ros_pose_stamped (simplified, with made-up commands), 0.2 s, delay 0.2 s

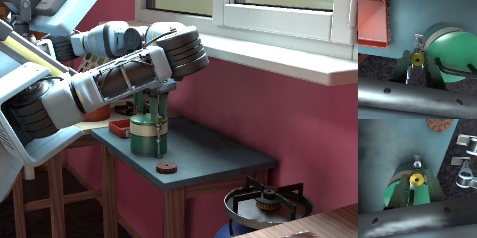R 502 -126 867, 0 0 -100, -96 -29 0, 29. L 529 12 868, 0 0 -100, -21 -98 0, 26. Base. Camera -342 -1289 1255, 60 76 -26, 79 -62 1
right_pose: {position: {x: 0.5019, y: -0.1256, z: 0.8671}, orientation: {x: -0.803, y: 0.596, z: -0.001, w: 0.002}}
right_gripper: {position: 0.0293}
left_pose: {position: {x: 0.5290, y: 0.0121, z: 0.8681}, orientation: {x: 0.994, y: -0.106, z: 0.000, w: 0.000}}
left_gripper: {position: 0.0265}
base: {forward: 0.0000, left: 0.0000, turn_left: 0.000}

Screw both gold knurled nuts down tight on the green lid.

right_pose: {position: {x: 0.5022, y: -0.1249, z: 0.8665}, orientation: {x: -0.875, y: 0.485, z: -0.001, w: 0.001}}
right_gripper: {position: 0.0388}
left_pose: {position: {x: 0.5300, y: 0.0119, z: 0.8651}, orientation: {x: 0.998, y: 0.056, z: 0.000, w: 0.000}}
left_gripper: {position: 0.0389}
